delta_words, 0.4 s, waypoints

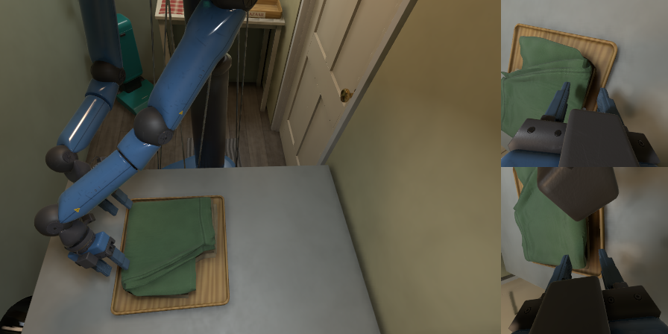R -328 851 399, 54 81 -23, -84 50 -20, 50. L -295 849 213, 45 86 -25, -89 41 -21, 50. Base. Camera 937, 9 82 56, 99 -10 0

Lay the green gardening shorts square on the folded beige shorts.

R left 24 up 47 away 5 tipnear 1 tipleft 6 L left 20 up 47 away 4 tipnear 2 tipleft 6 B500500500
